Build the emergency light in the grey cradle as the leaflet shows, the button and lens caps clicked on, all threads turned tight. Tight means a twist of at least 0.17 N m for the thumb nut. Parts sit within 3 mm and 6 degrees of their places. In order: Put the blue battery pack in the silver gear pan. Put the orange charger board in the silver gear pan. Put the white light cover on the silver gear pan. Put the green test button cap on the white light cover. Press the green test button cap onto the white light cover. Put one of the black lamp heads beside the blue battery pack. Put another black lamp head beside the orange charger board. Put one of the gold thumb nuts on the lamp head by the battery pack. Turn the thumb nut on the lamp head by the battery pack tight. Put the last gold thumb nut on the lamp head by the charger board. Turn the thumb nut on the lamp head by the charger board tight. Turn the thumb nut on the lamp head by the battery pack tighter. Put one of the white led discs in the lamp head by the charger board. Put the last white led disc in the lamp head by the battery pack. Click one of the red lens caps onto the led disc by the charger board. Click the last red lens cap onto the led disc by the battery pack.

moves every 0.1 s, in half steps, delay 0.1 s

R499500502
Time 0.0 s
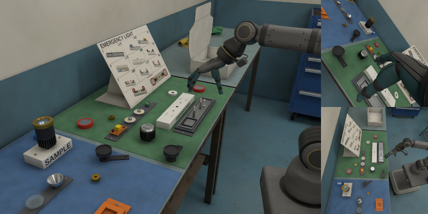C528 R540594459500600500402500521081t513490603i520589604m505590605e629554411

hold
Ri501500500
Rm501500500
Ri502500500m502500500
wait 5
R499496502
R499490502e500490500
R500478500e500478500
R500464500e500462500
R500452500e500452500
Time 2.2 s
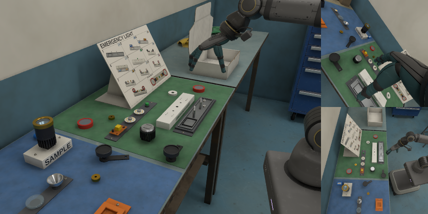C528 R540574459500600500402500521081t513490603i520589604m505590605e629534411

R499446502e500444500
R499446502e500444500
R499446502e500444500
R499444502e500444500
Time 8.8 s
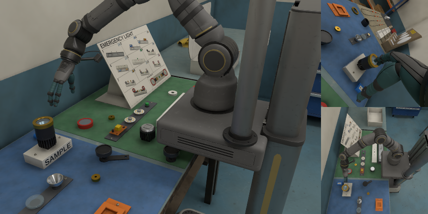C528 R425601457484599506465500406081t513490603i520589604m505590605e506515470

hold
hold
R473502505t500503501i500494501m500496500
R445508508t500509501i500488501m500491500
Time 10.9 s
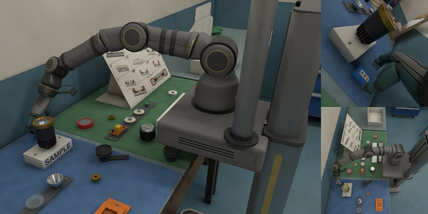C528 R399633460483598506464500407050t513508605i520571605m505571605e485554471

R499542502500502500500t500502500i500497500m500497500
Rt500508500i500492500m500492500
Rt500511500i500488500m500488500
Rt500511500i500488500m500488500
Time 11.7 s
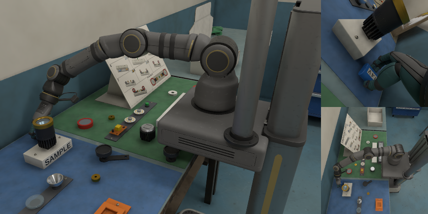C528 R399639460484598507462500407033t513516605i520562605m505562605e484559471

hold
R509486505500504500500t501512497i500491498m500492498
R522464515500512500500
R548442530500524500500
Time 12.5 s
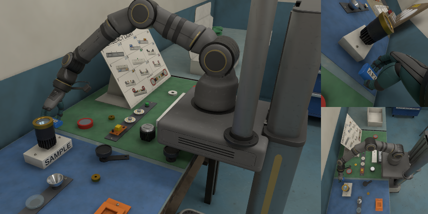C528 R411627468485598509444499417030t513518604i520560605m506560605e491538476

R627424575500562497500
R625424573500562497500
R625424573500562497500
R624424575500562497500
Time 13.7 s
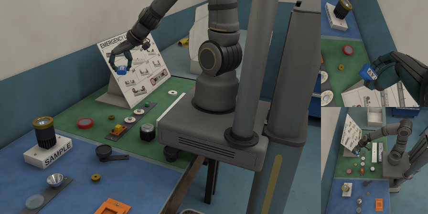C528 R469591504500598518400499504030t513518604i520560605m506560605e542498457

R619422576498562499500
R608430570498556499500
R593440560498548499500
R565458544498534499500
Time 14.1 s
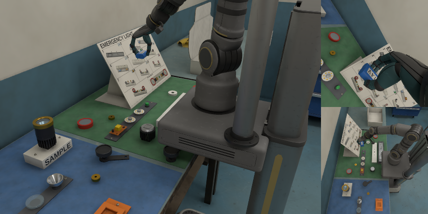C528 R488579515505599516407499536030t513518604i520560605m506560605e550499444

R537474527
R516488512
hold
R500498503501502498500
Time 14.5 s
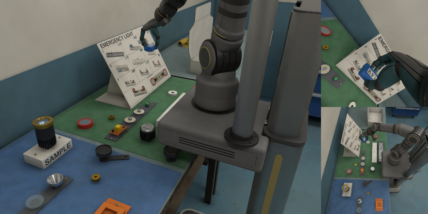C528 R494575519507599515411500546030t513518604i520560605m506560605e551500439

R499500502
hold
hold
B499500500
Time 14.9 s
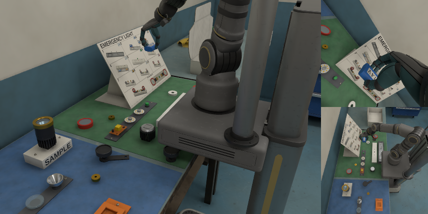C528 R494575519508599515412500547030t513518604i520560605m506560605e551500439

B493502500
B480505500
B465510500
B453513500
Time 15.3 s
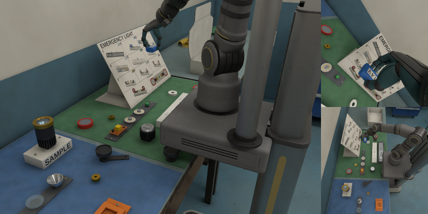C528 R497575517508599515412500547030t513518604i520560605m506560605e553500437

Rt502513497m499494497 B444516500
B439517501
B437517501
B440516500
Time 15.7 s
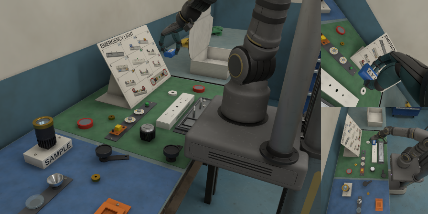C528 R515575500508599515412500547030t514518604i520560605m505559604e570500422

B447514500
B458512500
B471508500
B486504500
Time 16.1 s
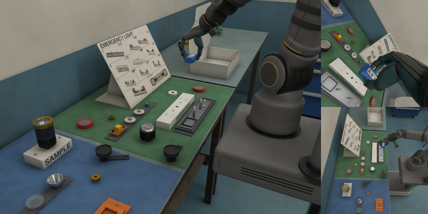C528 R531575486508599515412500547030t514517604i520560605m505559604e586500407

hold
hold
Rt500513498m500495499
R503498500
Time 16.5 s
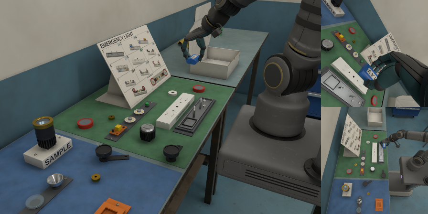C528 R532575485508599515412500547030t514517604i520560605m505559604e589500405

hold
hold
hold
R499504502
R499512502e500512500
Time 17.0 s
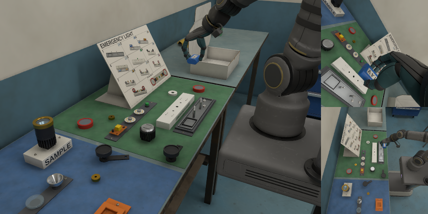C528 R532575485508599515412500547030t513518605i520560605m505560605e589500405

R499524502e500526500
R499538502e500542497
R499548502e501552498
R500560500e500556500
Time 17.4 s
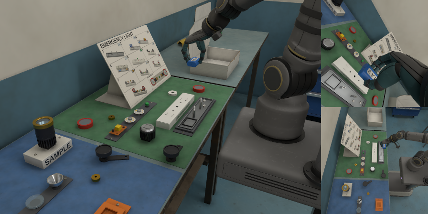C528 R532578485508599515412500547030t513518605i520560605m505560605e589503405

R500568500e501556506
R499568502e499556504
R499562502e500556503
R499558502e500556500
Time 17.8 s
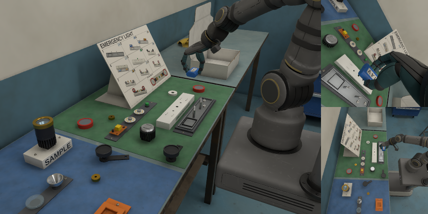C528 R532588485508599515412500547030t513518605i520560605m505560605e589511406

R499554502e501556498
R499556502e500556500
R499556502e500556500
R499556502e500556500
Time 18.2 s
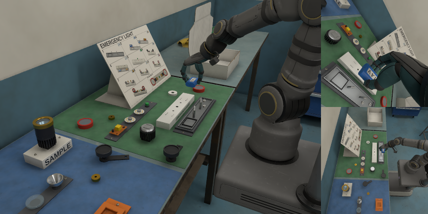C528 R532597485508599515412500547030t513518605i520560605m505560605e589520406

R500554500e500556497
R500554500e500556500
R500552500e501556498
R500554503e500556500
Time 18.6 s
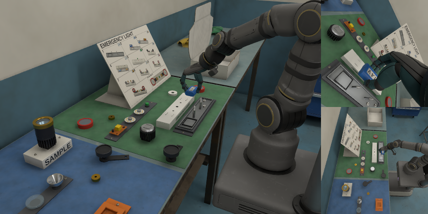C528 R532606485508599515412500547030t513518605i520560605m505560605e589529406

R500554503e500556500
R499556502e500556500
R499556502e500556500
R499556502e500556500
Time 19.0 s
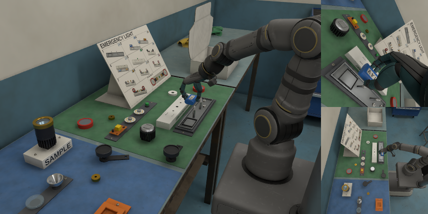C528 R532615485508599515412500547030t513518605i520560605m505560605e589538406

R499556502e500556500
R499554502e500556497
R500552500e500558497
R500546500e499558494
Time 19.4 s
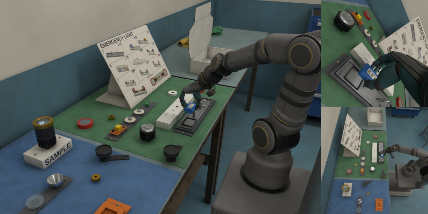C528 R532624485508599515412500547030t513518605i520560605m505560605e589547406

R499536502e501552493
R499524502e501536496
hold
hold
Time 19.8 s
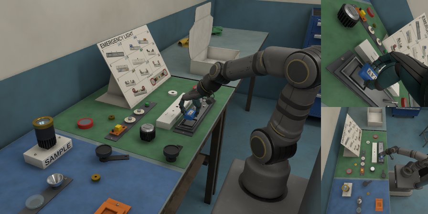C528 R532631485508598515412500547030t513518605i520560605m505560605e589556405

hold
hold
R500510503
R499518504499500502500
R499528504
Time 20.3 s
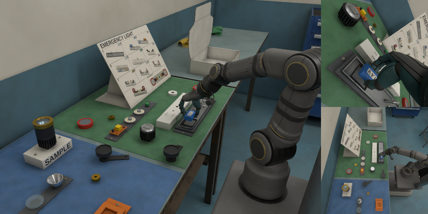C528 R532631485508599515412500547030t513518605i520560605m505560605e589556405

R498532503
R497528500
R500520500
R500510500
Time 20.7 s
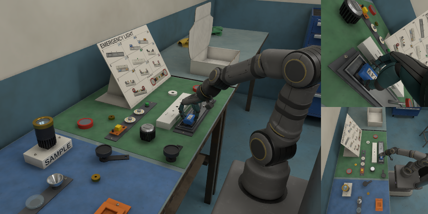C528 R532636485507599515412499547030t513518605i520560605m505560605e589555408

hold
hold
Rt500510498i499494499m500495499
R499500502t500503500i500498500m500498500
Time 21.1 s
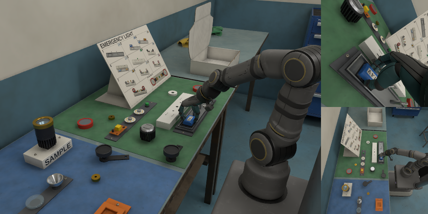C528 R532637485507599515412499547030t513518605i520560605m505560605e589555408

Rt500499500i500501500m500501500
Rt500498500i500502500
Rt500498500i500503500m500502500
Rt500497500i500504500m500502500
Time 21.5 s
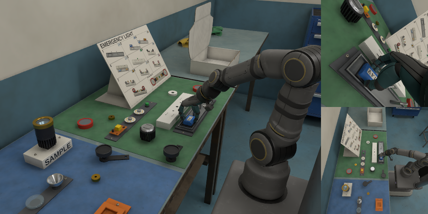C528 R532637485507599515412499547031t513517605i520561605m505561605e589555408

Rt500493500i500507500m500506500
Rt500489500i500511500m500507500
Rt500488500i500512500
Rt500487500i500513500
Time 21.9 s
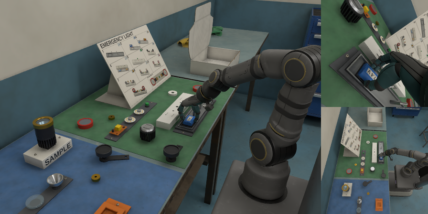C528 R532636485507599515412499547036t513516604i520562605m505568605e589555408

Rt500486500i500514500
R499502502t500496500i501514500
R498492503t500503500i501514500
R496478502i501514500
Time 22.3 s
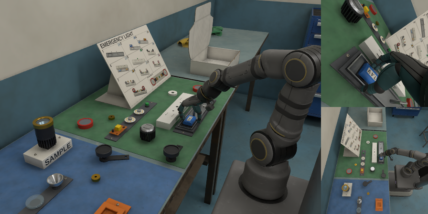C528 R533636485507599515411499547050t512505604i519565605m505569605e589555408

R486454502t500504500i501515500
R472430496497500500500t500502500i500501500m500499500
R442430490496498502500t500505500i500490500m500495500
R404448480493498502500t500505500i500487500
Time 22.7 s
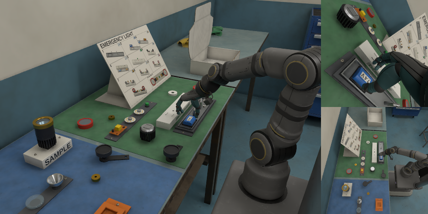C528 R530629485507599514411499546052t513509604i520578605m505569605e589556406

R375476475492498504500i500487500m500495500
R358494470491498505500t500504500i500494500m500495500
R352502468491498505500t500504500i500495500
R350504468491498505500i500496500
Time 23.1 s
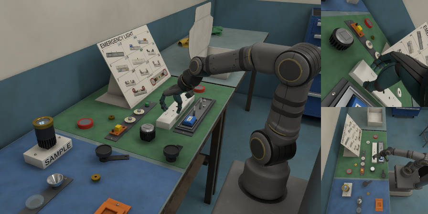C528 R511625481506599510411500546037t513514605i520564605m505562605e585555410

R350506468491498505500t500501500i500499500
R348506470489498507500t500505499i500498500m500497499
R350506468491498508500t500502500m500499500
R351508469491498508500t500504500i500498500m500498500
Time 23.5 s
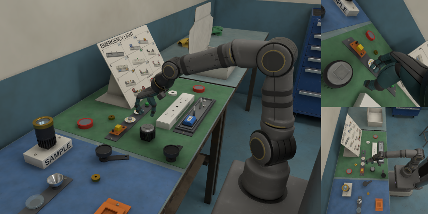C528 R488625475503600505411501545030t513518604i520561605m505560605e578555425

R371514473492500507500t500499500i500499500m500501500
R399524479493500505500t500499500
R436524488
hold
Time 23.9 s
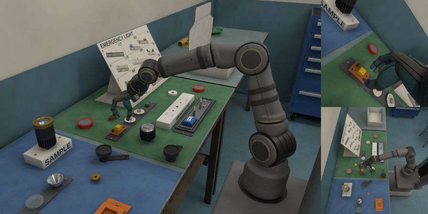C528 R467628470500600500410500544029t513518604i520560605m505560605e564561440

hold
R497502500
hold
R500500500
R500504500
R498520499500498500500
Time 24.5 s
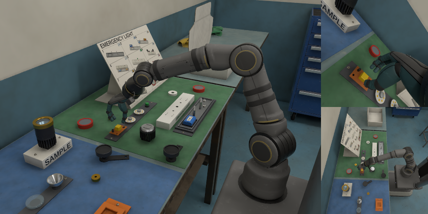C528 R466629470500600500410500544030t513518604i520560605m505560605e563562440

R497534498
R497544498
R498540499t500503500i500497500m500497500
R500528500t500505500i500496500m500496500
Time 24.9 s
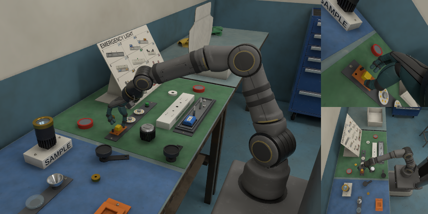C528 R465633470500600500410500544030t513518604i520560605m505560605e562562441

Ri500496500m500496500
Rt500504500i500496500m500496500
Rt500504500i500496500m500496500
Ri500496500m500496500
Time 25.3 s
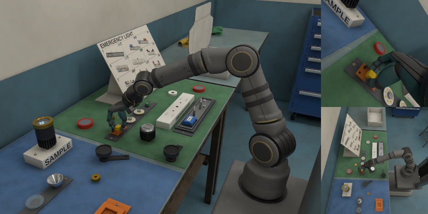C528 R465637470500600500410500544020t513523604i520555605m505555605e561563441

Rt500503500i500496500m500496500
Rt500499500i500495500m500495500
Rt500505499i499499500m500499500
Rt501512497i499497499m500497498
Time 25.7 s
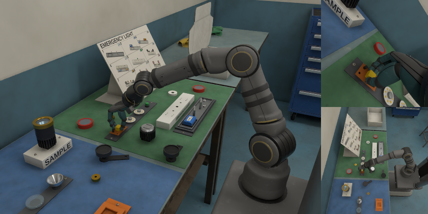C528 R465637470500600500410500544016t513524605i520552606m505552605e561563441

Rt502518494i499495498m499495497
hold
Rt501516495i499491497m499492497
hold
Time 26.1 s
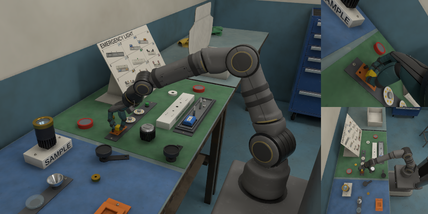C528 R465637470500600500410500544013t513527604i520553606m505553605e561563441

hold
Rt501515495
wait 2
R500490500
R500476500
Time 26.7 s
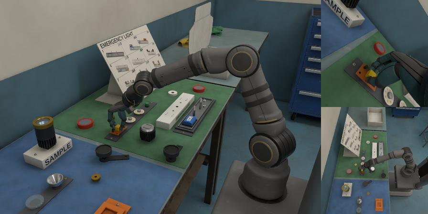C528 R465637470500600500410500544013t513526604i520552605m505552605e561563441

R522456505
R554440512
R596432520
R630430526
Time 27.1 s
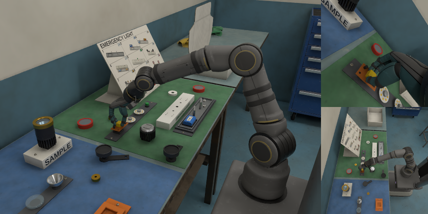C528 R468631470500600500410500544013t513526604i520552605m505552605e564561440

R649432528
R656434531
R658434533
R658434533
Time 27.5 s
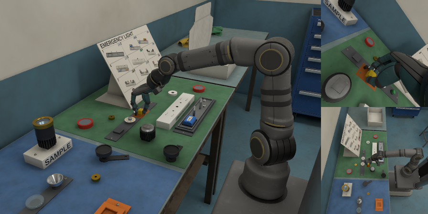C528 R489620474500600500410500544013t513526604i520552605m505552605e578555424

R658432533
R658432535e521512422
R654436550e512508456
R649442569500498500500
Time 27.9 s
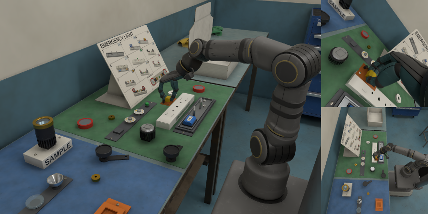C528 R514610480499600501410499544013t513526604i520552605m505552605e583555407

R635454594
R622466617
R603484637
R588502651
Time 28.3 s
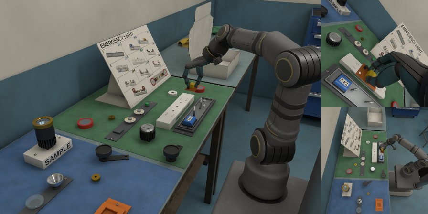C528 R536602492499600501410499543013t513526604i520552605m505552605e584555409

R572534648500500500500
R560570637
R544606606
R528630571
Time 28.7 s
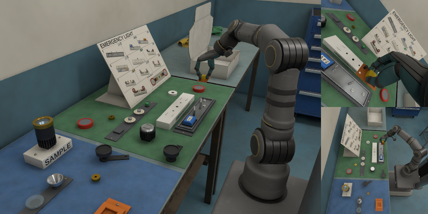C528 R548605515499600500410499543013t513526604i520552605m505552605e584555430

R514632537
R504618514
R499584504
hold
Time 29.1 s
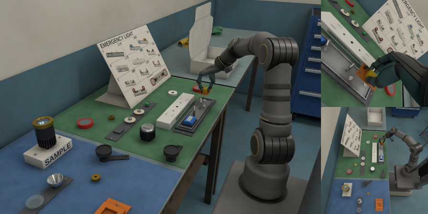C528 R552625525499600500410499543013t513526604i520552605m505552605e584558441

R498518499
hold
hold
hold
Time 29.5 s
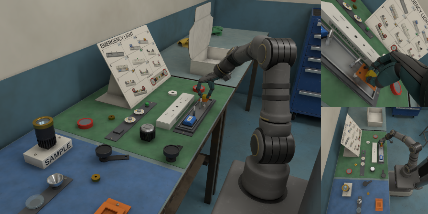C528 R552631525499600500410499543013t513526604i520552605m505552605e584559442

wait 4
R498506503499502502500
R496512505500502503500
R496522505
R498528503
R500526500
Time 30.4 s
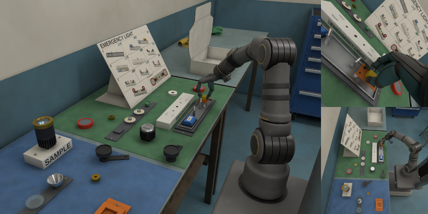C528 R552632525498600501410498543013t513526604i520552605m505552605e584559443

R498520499
hold
hold
hold
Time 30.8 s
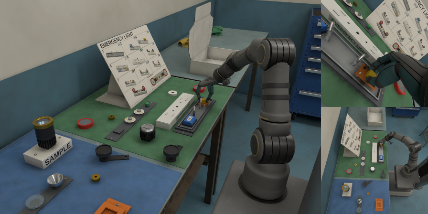C528 R551636525498600501410497544013t513526604i520552605m505552605e584559444

hold
Rt500508498i499495498m500496498
R499498502t501500500i500499500m500499500
Rt500499500i500501500m500501500
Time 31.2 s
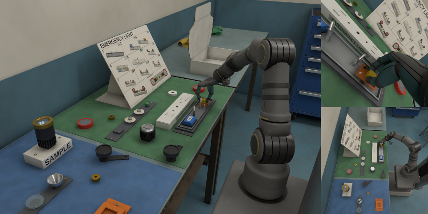C528 R551636525498600501410497544014t513526604i520552605m505552605e584559444

Rt500499500i500502500m500502500
Rt500499500i500503500m500503500
Rt500498500i500503500m500503500
Rt500495500i500505500m500505500
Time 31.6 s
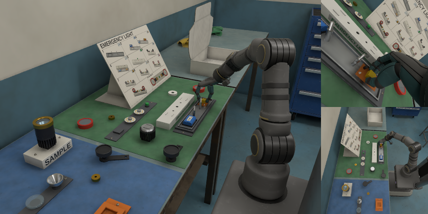C528 R551636525498600501410497544018t513524605i520554605m505555605e584559444

hold
Rt500497500
R500496500
R500482500
